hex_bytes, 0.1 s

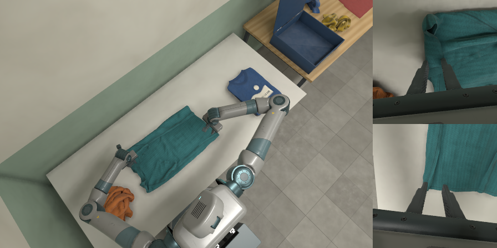R 150 1463 498, 0 100 0, -67 0 74, 37. L -381 1597 298, 0 100 0, 74 0 67, 32. Base. Camera 2425, -1 94 35, 100 1 0

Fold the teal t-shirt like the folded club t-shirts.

800800800800800800B6C7FC7F4801800800800C8B800800800
